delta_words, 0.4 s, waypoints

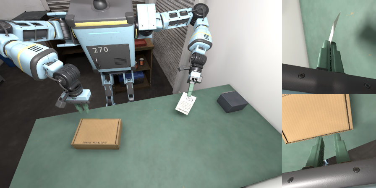R -291 510 366, 0 100 -9, -100 0 2, 20. L 269 536 491, -26 64 -72, 19 77 61, 0. Base. Camera 701, -1 73 68, 100 1 0

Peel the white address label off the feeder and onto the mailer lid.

R right 0 L left 92 down 1 near 34 tipaway 3 cw 16 tipleft 3 close 1 B500500500
